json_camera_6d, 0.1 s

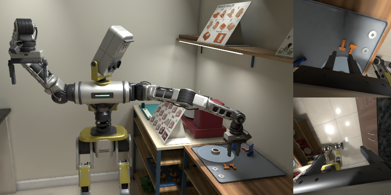R -465 -66 1048, -2 96 27, -99 2 -16, 110. L 464 302 1407, -2 96 27, -98 4 -20, 36. Base. Camera 749, 2 -96 -27
{"right": {"position": [-0.465, -0.066, 1.048], "rotation": [0.156, 0.273, -0.949, -0.988, 0.025, -0.155], "gripper": 0.110}, "left": {"position": [0.464, 0.302, 1.407], "rotation": [0.202, 0.272, -0.941, -0.979, 0.038, -0.199], "gripper": 0.036}, "base": [0.000, 0.000, 0.000]}

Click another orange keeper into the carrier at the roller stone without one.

{"right": {"position": [-0.465, -0.067, 1.048], "rotation": [0.156, 0.273, -0.949, -0.988, 0.025, -0.155], "gripper": 0.110}, "left": {"position": [0.464, 0.320, 1.413], "rotation": [0.211, 0.272, -0.939, -0.977, 0.040, -0.208], "gripper": 0.036}, "base": [0.000, 0.000, 0.000]}
